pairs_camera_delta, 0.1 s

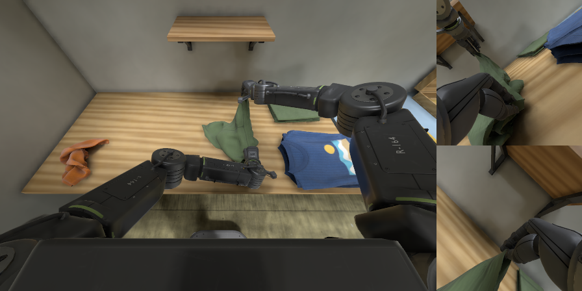R 125 -251 720, -7 17 98, -16 -97 16, 0, tips 8 35 104, 19 40 105, 4 48 106, -11 38 102, -24 40 92. L 167 49 704, 12 20 97, -5 98 -19, 0, tips 13 -31 105, 18 -42 105, 2 -42 106, -10 -38 102, -23 -40 91. Base. Head 0 55. Camera 641, 0 -57 -82

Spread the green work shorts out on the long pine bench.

R: position x=+0 y=+0 z=+0 thumb thumb_x=+8 thumb_y=+28 thumb_z=-14 index index_x=-4 index_y=-16 index_z=-8 middle middle_x=+0 middle_y=-10 middle_z=-5 ring ring_x=+0 ring_y=+0 ring_z=+0 little little_x=+0 little_y=+0 little_z=+0 | L: position x=-3 y=-16 z=-23 rotation rx=-2.1 ry=+1.8 rz=+0.0 thumb thumb_x=+3 thumb_y=-29 thumb_z=-14 index index_x=-2 index_y=+18 index_z=-8 middle middle_x=+2 middle_y=+8 middle_z=-5 ring ring_x=+0 ring_y=+0 ring_z=+0 | base forward=+0 left=+0 turn_left=+0.0
